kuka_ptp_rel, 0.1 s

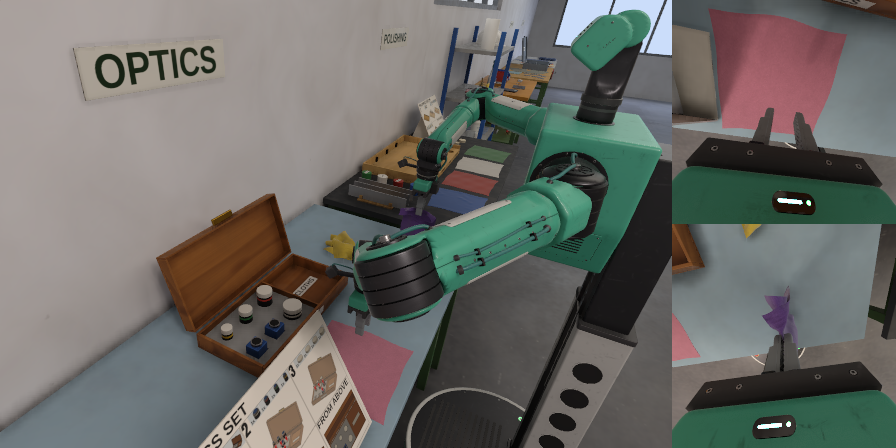R joints 92 46 -108 128 -101 75 -96, 431 -169 235, 1 1 -100, 0 -100 -1, 2. L joints 85 63 -121 123 -113 62 -113, 412 308 121, 0 -1 -100, 0 -100 1, 30. Torso joints 777. Base. Camera 155 1039 829, 38 -79 -48, -88 -46 6

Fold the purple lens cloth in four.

R: PTP_REL {A1 0.06, A2 0.52, A3 -0.03, A4 0.09, A5 0.03, A6 0.01, A7 -0.45}
R: GRIP(0.0)
